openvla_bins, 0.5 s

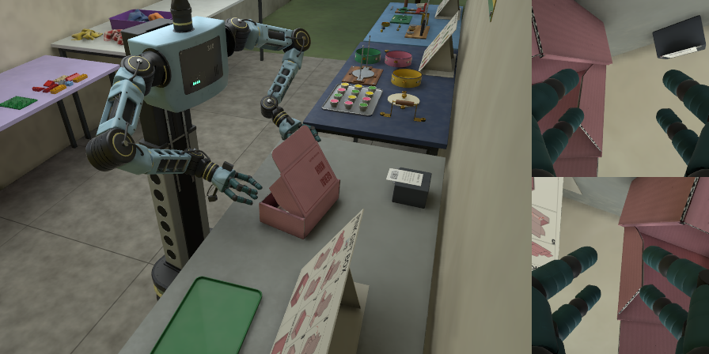R -39 52 1307, 89 45 -10, 24 -27 93, 34, tips 19 -25 131, 19 25 131, -19 25 131, -19 -25 131. L 154 -108 1539, 64 71 -29, 76 -54 36, 64, tips 18 41 131, 19 -40 131, -19 -40 131, -19 40 131. Base. Camera 919, -3 -82 -57

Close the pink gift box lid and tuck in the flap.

130 118 96 92 63 137 78 128 128 128 128 128 128 128 128 128 128 128 128 161 140 109 183 162 156 148 128 128 128 128 128 128 128 128 128 128 128 128 128 128 128
